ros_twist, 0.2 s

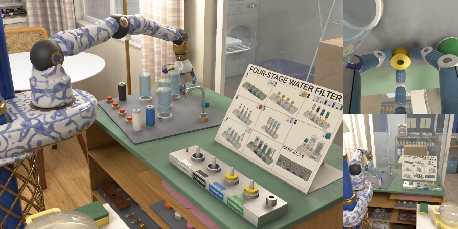R 722 118 31, 12 -2 -99, 67 74 6, 35, tips 0 -25 146, 23 13 146, -22 12 146. Base. Camera -335 -1366 659, 51 77 -38, 83 -55 -1

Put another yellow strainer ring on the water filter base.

twist: {linear: {x: 0.000, y: 0.000, z: 0.000}, angular: {x: 0.00, y: 0.00, z: 0.00}}
gripper: {position: 0.026}
thumb: {thumb_x: 0.000, thumb_y: 0.012, thumb_z: 0.000}
index: {index_x: -0.005, index_y: -0.003, index_z: 0.000}
middle: {middle_x: 0.006, middle_y: -0.004, middle_z: 0.004}
cmd_vel: {linear: {x: 0.000, y: 0.000}, angular: {z: 0.00}}
